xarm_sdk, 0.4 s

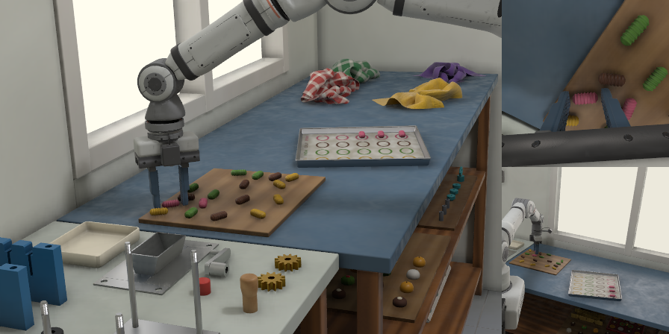R 775 -134 23, 0 1 -100, -96 -29 0, 41. Base. Camera 609 1238 490, 1 -96 -29, -100 0 -5
arm.set_servo_cartesian([774.7, -133.8, 22.6, -179.9, 0.3, -73.2])
arm.set_gripper_position(314)
base.move(0.0, 0.0, 0.0)

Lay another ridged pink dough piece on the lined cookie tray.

arm.set_servo_cartesian([775.0, -133.8, 23.5, -180.0, -0.2, -73.2])
arm.set_gripper_position(260)
base.move(-0.1, 0.0, 0.0)
